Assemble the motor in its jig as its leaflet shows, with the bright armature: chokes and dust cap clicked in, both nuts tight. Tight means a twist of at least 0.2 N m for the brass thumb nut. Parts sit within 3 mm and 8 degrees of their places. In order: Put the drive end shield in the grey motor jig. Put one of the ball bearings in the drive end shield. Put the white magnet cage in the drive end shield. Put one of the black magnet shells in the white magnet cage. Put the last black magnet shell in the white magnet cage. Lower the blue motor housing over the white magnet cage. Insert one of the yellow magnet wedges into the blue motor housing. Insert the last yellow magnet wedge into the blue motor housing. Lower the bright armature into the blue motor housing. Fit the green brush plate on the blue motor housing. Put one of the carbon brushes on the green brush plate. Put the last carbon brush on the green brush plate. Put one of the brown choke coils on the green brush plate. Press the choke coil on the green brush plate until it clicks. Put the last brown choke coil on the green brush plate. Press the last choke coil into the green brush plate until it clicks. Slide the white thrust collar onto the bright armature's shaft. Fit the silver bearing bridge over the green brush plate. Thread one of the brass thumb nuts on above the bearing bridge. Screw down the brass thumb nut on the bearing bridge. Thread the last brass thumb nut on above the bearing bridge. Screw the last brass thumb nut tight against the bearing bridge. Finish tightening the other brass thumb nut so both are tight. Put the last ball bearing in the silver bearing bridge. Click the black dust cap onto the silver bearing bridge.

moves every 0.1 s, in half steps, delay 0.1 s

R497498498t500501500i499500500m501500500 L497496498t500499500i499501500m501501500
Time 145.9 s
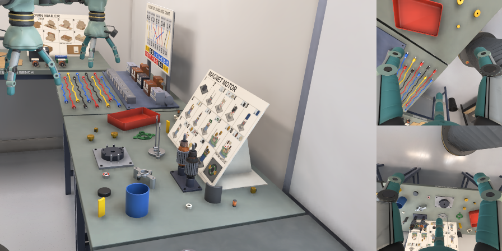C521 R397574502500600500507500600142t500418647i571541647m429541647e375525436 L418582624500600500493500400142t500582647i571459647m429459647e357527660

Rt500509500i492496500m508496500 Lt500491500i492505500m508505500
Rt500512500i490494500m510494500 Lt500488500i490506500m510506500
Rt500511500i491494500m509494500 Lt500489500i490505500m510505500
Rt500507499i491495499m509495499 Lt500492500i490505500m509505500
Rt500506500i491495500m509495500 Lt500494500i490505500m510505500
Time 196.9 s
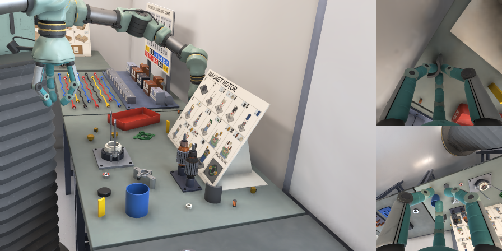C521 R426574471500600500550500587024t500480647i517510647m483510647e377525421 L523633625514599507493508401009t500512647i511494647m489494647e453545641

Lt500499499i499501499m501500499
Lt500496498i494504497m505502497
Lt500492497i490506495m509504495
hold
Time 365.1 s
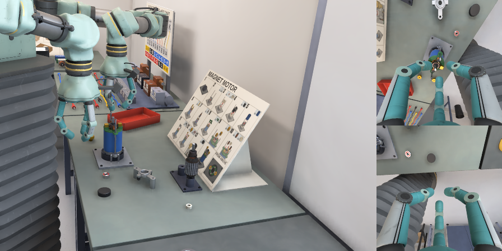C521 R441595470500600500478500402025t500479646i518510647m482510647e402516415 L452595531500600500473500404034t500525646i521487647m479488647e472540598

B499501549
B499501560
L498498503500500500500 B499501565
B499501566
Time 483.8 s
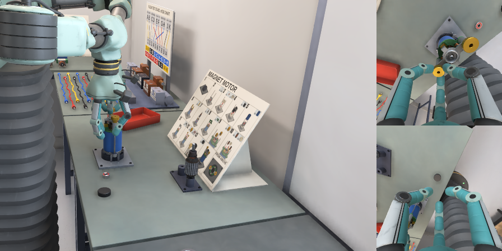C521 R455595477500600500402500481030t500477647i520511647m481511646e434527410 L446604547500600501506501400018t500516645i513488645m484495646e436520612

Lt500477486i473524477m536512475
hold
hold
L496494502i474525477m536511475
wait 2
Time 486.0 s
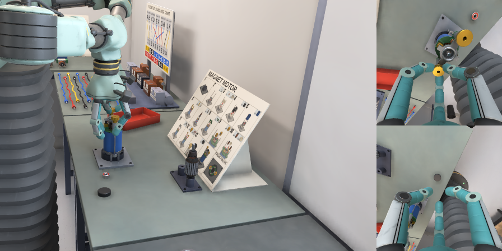C521 R455595477500600500402500481030t500477647i520511647m481511646e434527410 L446604547499600501486501401018t500516645i515490646m486492646e436519611

L499494502500516500500t499477486i473526476m536510475
L499494502500526500500
L497494500498526499500
hold
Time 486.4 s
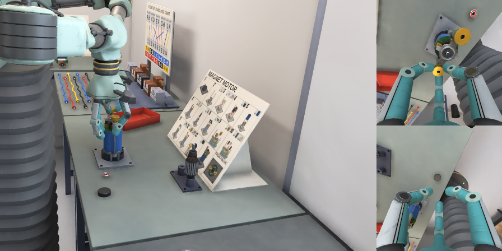C521 R455595477500600500402500481030t500477647i520511647m481511646e434527410 L446604547499600501478501402018t500516645i515490646m487492646e436519611

hold
hold
L499494502500502500500
hold
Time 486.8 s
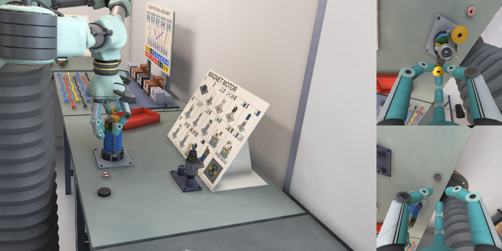C521 R455595477500600500402500481030t500477647i520511647m481511646e434527410 L446604547500600500474500403018t500516645i515490646m487491646e436518611

Lt499477486i473527476m534511476
hold
L496494502500510500500
L496494502500524500500
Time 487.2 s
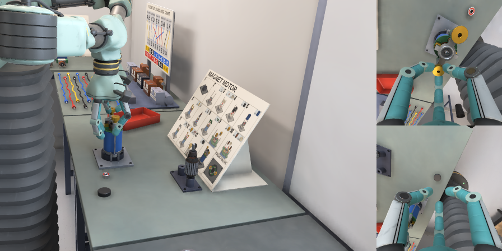C521 R455595477500600500402500481030t500477647i520511647m481511646e434527410 L446604547500600501473501404018t500516645i516491646m487491646e436518611

L497494500500530500500
L497494500500524500500
hold
Lt499476486i471524475m533513476
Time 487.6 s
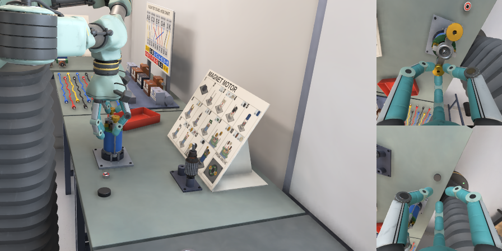C521 R455595477500600500402500481030t500477647i520511647m481511646e434527410 L446604547499600501462501407018t500516645i517492646m488491646e436517611

hold
hold
L497496500498520499500
L497496500498536499500
L496496502500536500500
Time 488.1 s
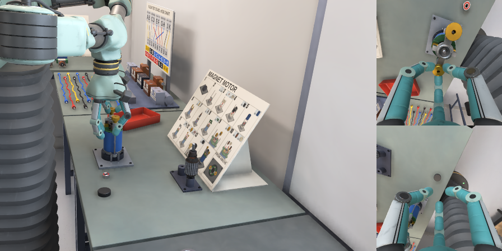C521 R455595477500600500402500481030t500477647i520511647m481511646e434527410 L446604547500600501457501410018t500516645i517492646m487491646e436517611

Li471523475m532514476
hold
L497494500
hold
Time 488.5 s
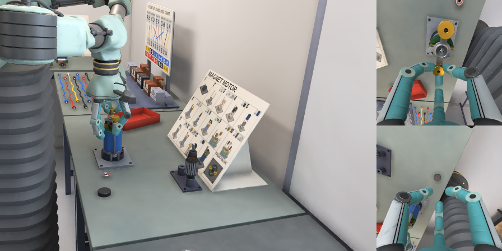C521 R455595477500600500402500481030t500477647i520511647m481511646e434527410 L446604547500600501447501415018t500516645i516491646m487492646e436516610

hold
Lt500487493i484513490m518507490
Lt500499500i499500500m501500500
Lt500501500i501500500m499499500
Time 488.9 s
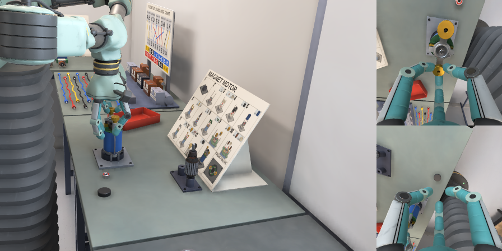C521 R455595477500600500402500481030t500477647i520511647m481511646e434527410 L446604547500600501446501416019t500517646i516490646m486492646e436516610

Lt500502500i503499500m499499500
Lt500503499i503500499m499499499
hold
Lm500499499
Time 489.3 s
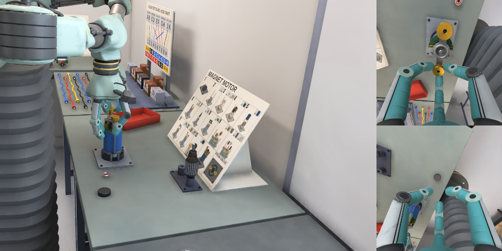C521 R455595477500600500402500481030t500477647i520511647m481511646e434527410 L446603547500600501446501416025t500520645i519489646m483490647e436516610

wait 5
L496502502
hold
hold
Lt500501500m498500500
